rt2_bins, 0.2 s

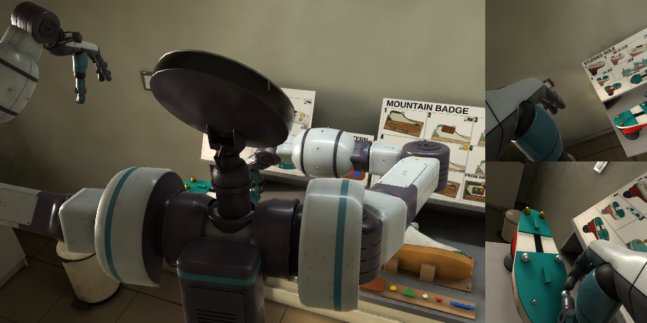R 628 142 212, 0 0 -100, 73 68 0, 2, tips 22 41 134, 27 72 136, 9 56 92. L 454 521 682, 0 0 -100, -100 0 0, 119, tips 21 14 152, 30 -130 154, 6 -130 154. Base. Camera -634 -244 1216, 79 26 -56, 24 -96 -10

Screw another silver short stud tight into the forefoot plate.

0 128 128 128 128 128 128 242 127 119 130 127 136 130 128 128 128 128 128 128 128 128 128 0 128 128 128 128 128 128 128 128 128 128 128 128
